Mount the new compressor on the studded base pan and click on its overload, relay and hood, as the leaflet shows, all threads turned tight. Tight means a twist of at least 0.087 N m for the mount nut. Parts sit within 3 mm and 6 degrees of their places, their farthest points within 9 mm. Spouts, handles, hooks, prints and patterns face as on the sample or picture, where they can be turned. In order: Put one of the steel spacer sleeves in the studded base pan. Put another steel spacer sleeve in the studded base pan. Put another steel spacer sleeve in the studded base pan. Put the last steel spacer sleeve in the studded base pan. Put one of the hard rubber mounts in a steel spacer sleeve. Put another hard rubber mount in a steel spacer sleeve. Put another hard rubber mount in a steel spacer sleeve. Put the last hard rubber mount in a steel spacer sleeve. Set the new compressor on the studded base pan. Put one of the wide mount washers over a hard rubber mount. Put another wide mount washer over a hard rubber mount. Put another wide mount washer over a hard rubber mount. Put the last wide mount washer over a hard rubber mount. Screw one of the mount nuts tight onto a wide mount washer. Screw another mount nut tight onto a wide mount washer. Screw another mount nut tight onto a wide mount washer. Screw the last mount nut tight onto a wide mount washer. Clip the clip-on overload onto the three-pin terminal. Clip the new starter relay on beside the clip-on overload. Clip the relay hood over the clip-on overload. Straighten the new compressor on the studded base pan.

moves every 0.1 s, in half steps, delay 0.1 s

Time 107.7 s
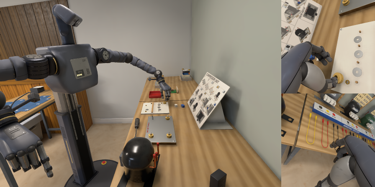C519 R417579338500600500588500452072t515488623i515605624m506543574r490540566l478539560e320516371 L540621559500600500453500588038t515479624i523426625m506427625r490460566l478461560e466534605

L500502513
hold
hold
hold
L500510500
L500522500
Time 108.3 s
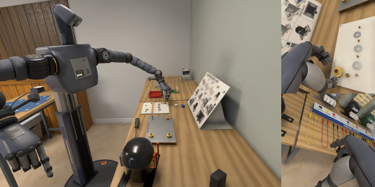C519 R417579338500600500588500452072t515488623i515605624m506543574r490540566l478539560e320516371 L540621561500600500453500588038t515479624i523426625m506427625r490460566l478461560e466535605

L498532499
L498534499
L500532500
L501524498
L500514500
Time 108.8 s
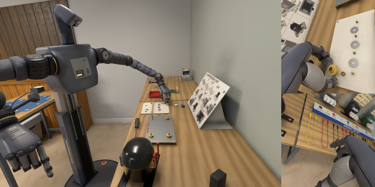C519 R417579338500600500588500452072t515488623i515605624m506543574r490540566l478539560e320516371 L540629561500600500453500588038t515479624i523426625m506427625r490460566l478461560e466542603

hold
hold
hold
Lt500493500i500508500m500505500
Lt500491500i500510500
Lt500497500i500505500
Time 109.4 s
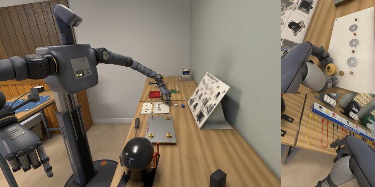C519 R417579338500600500588500452072t515488623i515605624m506543574r490540566l478539560e320516371 L540630561500600500453500588028t516474624i523432625m506430625r490460566l478461560e466543603

Lt499497500i500504500m500505500
Lt500503500i501500500m500505500
Lt500498500i500502500m500501500l501500499
Lt501497499i500502499r500499498l501499498
Lt500495499i499503499m500499499r500500497l501500497
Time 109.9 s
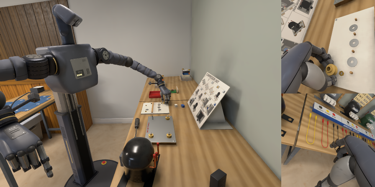C519 R417579338500600500588500452072t515488623i515605624m506543574r490540566l478539560e320516371 L540630561500600500453500588025t515474624i524434625m506434625r490460565l479461559e466543603

hold
Lt500497500i500503500m500501500r500500497l500500498
Ll500499498
Lr500499498
L500496500t501497500i499504499m500501500
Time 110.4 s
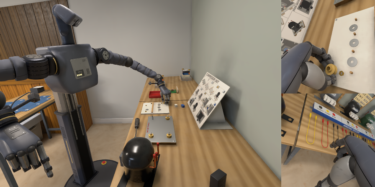C519 R417579338500600500588500452072t515488623i515605624m506543574r490540566l478539560e320516371 L540630561500600500453500588023t515473624i524435626m506434625r490460561l479460556e466543603

L500488500
L500476500
L498464499t501495499m500501500
L500462500
L500470500
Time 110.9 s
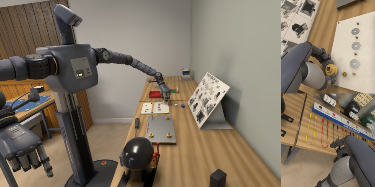C519 R417579338500600500588500452072t515488623i515605624m506543574r490540566l478539560e320516371 L540624561500600500453500588022t515472624i523435625m506435625r490459561l479460555e466537604

L500482500
hold
hold
hold
L494496488
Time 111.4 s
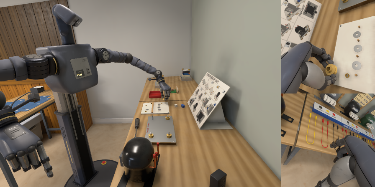C519 R417579338500600500588500452072t515488623i515605624m506543574r490540566l478539560e320516371 L540621561500600500453500588022t515472624i523435625m506435625r490459561l479460555e466535605

L489492477
L481488460
L474484443
L465480421
L459478409
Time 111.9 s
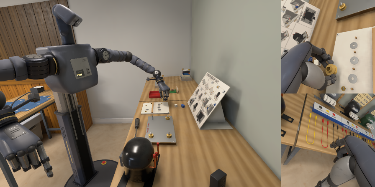C519 R417579338500600500588500452072t515488623i515605624m506543574r490540566l478539560e320516371 L534618548500600500453500588022t515472624i523435625m506435625r490459561l479460555e466530605

L455478403
L454478401
L453482398
L455486399e513542482
L455490399
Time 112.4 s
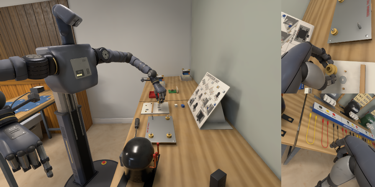C519 R417579338500600500588500452072t515488623i515605624m506543574r490540566l478539560e320516371 L522613522500600500454500589022t515472624i523435625m506435625r490459561l479460555e468536603

L455492399
L453496400
L455496403
L461496415
L469498430
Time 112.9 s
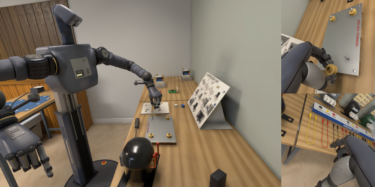C519 R417579338500600500588500452072t515488623i515605624m506543574r490540566l478539560e320516371 L511612496500600500453500588022t515472624i523435625m506435625r490459561l479460555e472555592

L478500449
L486502469
L493500488
L497500496
hold
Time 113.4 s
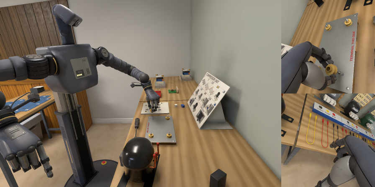C519 R417579338500600500588500452072t515488623i515605624m506543574r490540566l478539560e320516371 L507612488500600500453500588022t515472624i523435625m506435625r490459561l479460555e473561587

hold
L500510500
L500520500
L500528500
L500532500
L500528500
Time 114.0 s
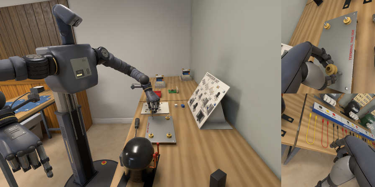C519 R417579338500600500588500452072t515488623i515605624m506543574r490540566l478539560e320516371 L507616488500600500453500588022t515472624i523435625m506435625r490459561l479460555e472563586

L500524500
L499520502
L499516502
L502510501
L503504499
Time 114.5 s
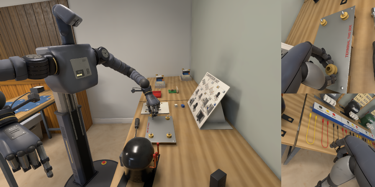C519 R417579338500600500588500452072t515488623i515605624m506543574r490540566l478539560e320516371 L507622489500600500453500588022t515472624i523435625m506435625r490459561l479460555e471565586

L500502500
hold
hold
L498500499
hold
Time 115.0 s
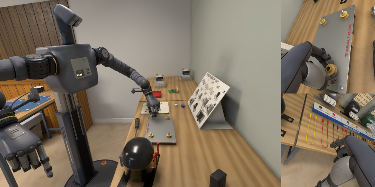C519 R417579338500600500588500452072t515488623i515605624m506543574r490540566l478539560e320516371 L507622488500600500453500588022t515472624i523435626m506435625r490459561l479460555e471565585

L500502500
hold
hold
hold
Lt501490498i500506499m500504499
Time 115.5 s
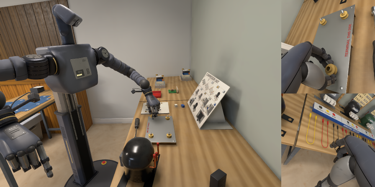C519 R417579338500600500588500452072t515488623i515605624m506543574r490540566l478539560e320516371 L507622488500600500453500588022t515472624i523435626m506435625r490459561l479460555e471565585

Lt502481495i499510498m500508497r500499499l500500499
Lt503475491i498514496m500511495r500499498l500499498
Lr500499497
Lt503475491i498515495m499512495l501499498
Li498516495r500499497l500499498
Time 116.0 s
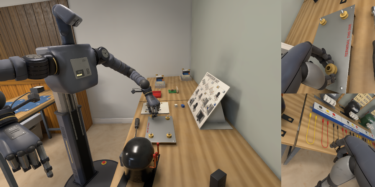C519 R417579338500600500588500452072t515488623i515605624m506543574r490540566l478539560e320516371 L507622488500600500453500588020t515470624i524435626m506436625r490458559l478459554e471565585

L500502500
L500508500
L500514500
L500518500t504474490l500500499
L499522502t505470488i496517494m500513494
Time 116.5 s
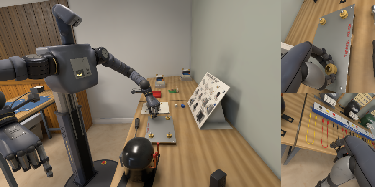C519 R417579338500600500588500452072t515488623i515605624m506543574r490540566l478539560e320516371 L507624488500600500453500588019t514470624i525437626m505437625r490458557l478458552e470566585

L499524502t506467486i496518493m500515494
L499524502t506466485i496519492m500515493
L500522500
L499518502
L499512502
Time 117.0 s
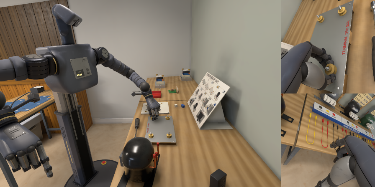C519 R417579338500600500588500452072t515488623i515605624m506543574r490540566l478539560e320516371 L507628488500600500453501588019t514471624i524437625m505437624r490458556l478458551e470567584

hold
hold
L499508502t503482494i498510497m500508497
L499506502t500499500i500500501m500501500
L500502500t500502500i500499500m500499500
L501498503t500502500i500497500m500497500
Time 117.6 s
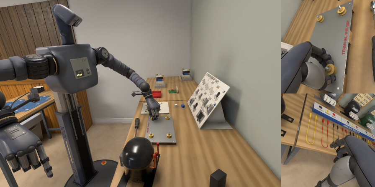C519 R417579338500600500588500452072t515488623i515605624m506543574r490540566l478539560e320516371 L508627488500600500453500588022t514473624i524435626m505436625r490458556l478458551e470567584

L501490503t500503500i500496500m500496500
L500480500t501507500i500492500m500492500r500501502l500501501
L500466500t501507500i500493499m501492500r500501504l501503503
L500456500t501505500i500495499m501495500l500501504
L500460500r500501507l501501503
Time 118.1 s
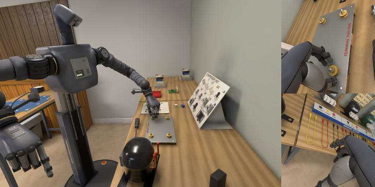C519 R417579338500600500588500452072t515488623i515605624m506543574r490540566l478539560e320516371 L508621489500600500453500588038t515480624i524427625m506427625r490459560l478460553e471565586

L500472500r500501505l500499504
L500486500r500501505l501501504
Ll501501504
hold
hold
Li499499501m500501500
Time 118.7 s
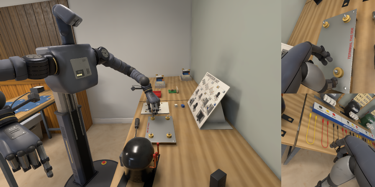C519 R417579338500600500588500452072t515488623i515605624m506543574r490540566l478539560e320516371 L508617488500600500453500588039t515480624i524426625m506427625r490460566l479461559e472563586

Lt500507501i498491502m499509496
Lt500519502i495479502m499522480
Lt500527500i495473499m500528461
Lt500525498i494478497m501520456
Li495488497
Lm501502489
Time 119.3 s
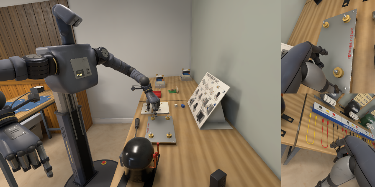C519 R417579338500600500588500452072t515488623i515605624m506543574r490540566l478539560e320516371 L508617488500600500453500588068t515509624i517396624m506457578r490460566l479461559e472563586

Lm500500496
hold
hold
R507502503503500499500t500507502i500488502 L497498492499496502500t500488502i500513502
R514506509506500496500t500512501i500483501 L492494480497492505500t500483502i500518502
R523512513509500495500t500511501i500485501 L483488461493488510500
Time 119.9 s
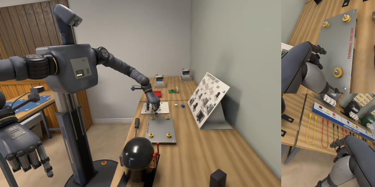C519 R418579339501600501588500452066t515491624i515599625m506543574r490540566l478539560e320516370 L507617487499600499452500588063t515507624i515401625m506457574r490460566l479461559e472565585

R530516516512498494500t500511500i500496500 L478482445491484514500t500496501i500504501
R535518519515498492500t500503500i500495500l501500499 L470478428489478515500t501479499i501520499m500500498r500500498l500499499
R541520522518500491500t500521500i501477498m500500498r500500498l501500498 L464476417487474518500t500498499i500501499m500499500r499500500l500500501
R543524525519500489500t500503500i500499500m501500500r500500499l500500499 L464478418487472518500t500502499i500499499m500500501l500500501
R547526527521498488500t501522498i501484499m500500499r500500498l500500499 L466480424485474517500t499505499i499493499m500500501r500500501
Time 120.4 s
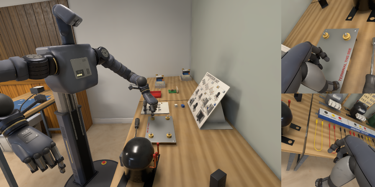C519 R427583344507599514588500453035t515510625i516577625m506544573r490540566l479539559e327518366 L499612470486598488436500577035t515487625i516420625m506456574r490460565l479461559e472577570

R543526525524498487500t500494499i499512500m500500501r500500501l500500501 L468484432483474516500t500503500i500496500
R540524523524498487500 L472488438481472516500
R538526523524498487500m500500501 L473490441481472513500
R538526523524498487500i500505500 L470492441481472513500t500501500
R537528520524498487500 L470494441480472515500
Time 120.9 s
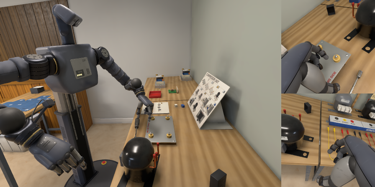C519 R439590352518592535589501454043t515507624i515586625m506543574r490540566l478539560e335522362 L491608451479592468419501559044t515493625i515413625m506456574r490460566l479461560e464588556

R539530521524498487500 L471494440480472515500
R543534525524500487500 L469494434479472512500
R547536527521500488500 L465496430480474508500
R543536525519498489500 L462496422479474508500e443528433
R540534523518498491500 L460498417479474508500e461516437
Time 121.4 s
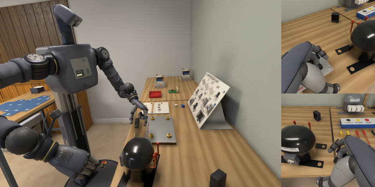C519 R450599359526580554590500456044t515506624i515587625m506543574r490540566l478539560e346530358 L483606433480582446407500536044t515494625i515413625m506456574r490460566l479461560e450598539

R534528521514500493500 L461500424480476506500e483504448
R531524519512500494500 L468500436482478505500e484502455
R524518514509500495500 L477500456488484503500
R515514510506500496500 L484498473492490503500
R506506505504500497500 L491500487
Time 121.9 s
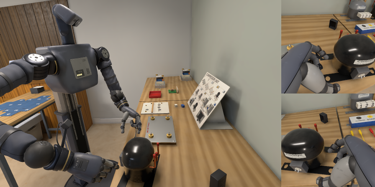C519 R459605364530571563590500457044t515506624i515587625m506543574r490540566l478539560e352537358 L475606415488572432402500518044t515494625i515413625m506456574r490460566l479461560e444599528

L497500496497498501500
hold
hold
hold
R500500500
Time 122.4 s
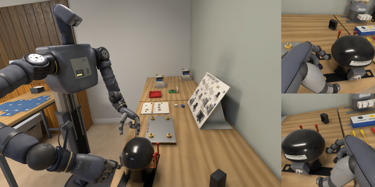C519 R459605364531571564590500457044t515506624i515587625m506543574r490540566l478539560e353537358 L475606414488571430401500517044t515494625i515413625m506456574r490460566l479461560e443599528

R505502498 L505502498
R516508499 L514508493
R530516497 L527516484
R545526493 L540526477
R555532491 L551530473
R560534491 L554532470e529488476
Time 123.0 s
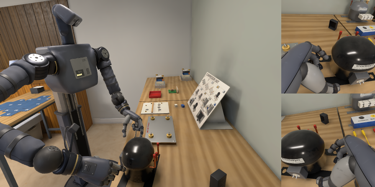C519 R466609363531570564590500457044t515506624i515587625m506543574r490540566l478539560e362543358 L481610411488571430401500517044t515494625i515413625m506456574r490460566l479461560e447598524

R556530494 L547528471e527486475
R547524498 L537524473e521488475
R535514510 L522516473
R523506522 L506508469
R513502528 L495502469
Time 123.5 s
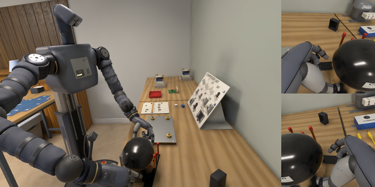C519 R479616363531571564590500457044t515506624i515587625m506543574r490540566l478539560e373549360 L491616403488571430401500517044t515494625i515413625m506456574r490460566l479461560e451595517

R509500528 L491500472e505492476
R509500528t502501501 L491498473t504498500e512490479
R512502526t506502501 L492498474t508496501e511490481
R513504524 L493500477t510492501i500508500m500500499l500500499e504492482
Rt511505502i500498500 L492500479t510490502i501510501m500500498r500500498l500500498e498496486
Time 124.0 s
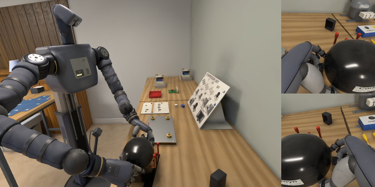C519 R480616368531571563590500457049t505502623i515589625m506543574r490540566l478539560e373548360 L490616398488571431401500517050t504499623i514410625m506456574r490460566l479461560e454593514

Rt512511502i501491500m500500499r500500499l500500499 L493502481m500500497r500500497e495498487
Rm500500497r500500498l500500498 Li502510501m500500497l500499498
Rr500500497l501500497 Lr500499498
R509504522t512511502m500500497 L491502478
R511504528r500501498l501501498 L489502472e497496479
